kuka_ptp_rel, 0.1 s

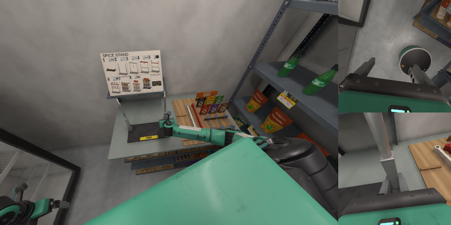R joints 25 34 -59 92 -22 -62 87, 653 -254 963, 83 -25 -50, -29 -96 0, 22. L joints 63 86 -104 124 63 -58 46, 344 439 1021, 0 0 -100, 0 -100 0, 110. Torso joints 899. Base. Head -26 49. Camera 125 -32 1687, 59 -29 -75, -43 -90 0

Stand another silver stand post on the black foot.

R: PTP_REL {A1 -0.08, A2 -0.16, A3 0.00, A4 -0.38, A5 -0.21, A6 0.24, A7 0.17}
R: GRIP(0.0)
